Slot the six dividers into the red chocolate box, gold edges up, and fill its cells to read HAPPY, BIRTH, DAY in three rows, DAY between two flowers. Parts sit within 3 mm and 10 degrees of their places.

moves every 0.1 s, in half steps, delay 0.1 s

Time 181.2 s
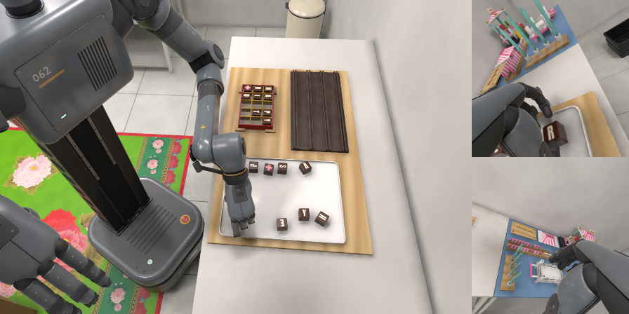C556 R443609285500600498583499444096t517487622i529606623m506607625r482607621e350617276 L496714342500600500476500597020t517479608i526429609m506456575r487460567e471669453

L496502501i499505500
Lt500498500i499506500
Li499506500
Lt500498500i499506500
L496502499t500501499i500501499
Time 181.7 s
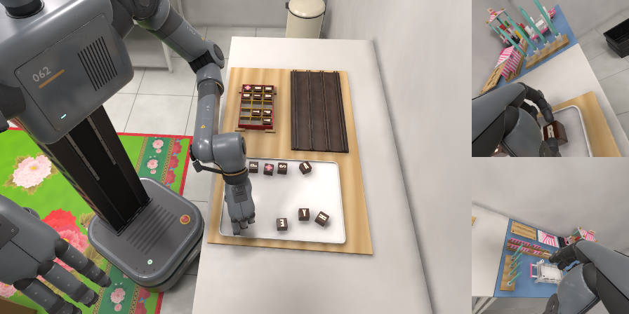C556 R443609285500600498583499444096t517487622i529606623m506607625r482607621e350617276 L496714342500600499476500597012t517475608i525437610m506456575r487460567e471669453

Lt501498499i500502498m500500498r500500498
L496500499m500500497r500500497
L496492499t501496499i500504499m500500497
L496478501m500500497r500500497
L497462503m500500497r500500497
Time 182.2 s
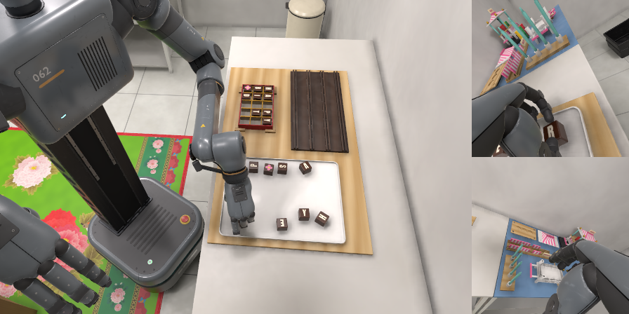C556 R444609285500600498583499444096t517487622i529606623m506607625r482607621e350617276 L496712342500600499476500597011t517474608i525436610m506456571r487460563e472669453

L500458516502492500500i500505498m500500497r500500497
L503470540502482500500
L508486572500474500500m500500498r500499498
L511496596500466500500
L514500612502458498500
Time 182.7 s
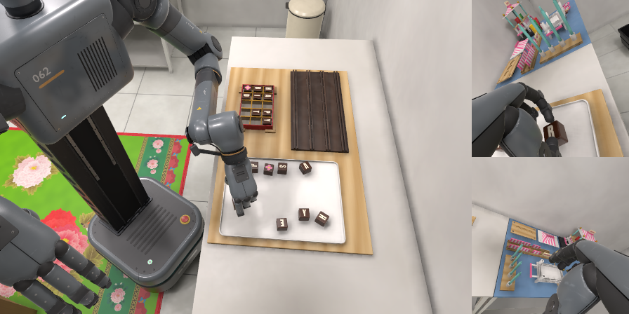C556 R444609285500600498583499444096t517487622i529606623m506607625r482607621e350617276 L499705360500600499454500589011t517474608i525436610m506456567r487459559e467668466

L515502613502456498500
L515504613502456500500
L515504613502456500500
L515502615502456500500
L515502615502456500500
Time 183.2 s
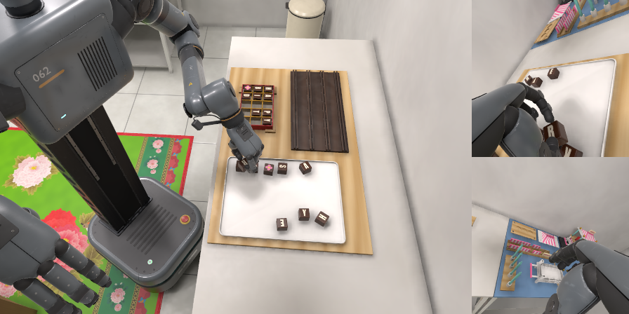C556 R444609284500600498583499444096t517487622i529606623m506607625r482607621e350617276 L504705388500600499425500566011t517474608i525436610m506456567r487459559e447662487

L515504615502456500500
L515504613502456500500
L517504613502456500500
L517504615502456500500
L515502615502456498500
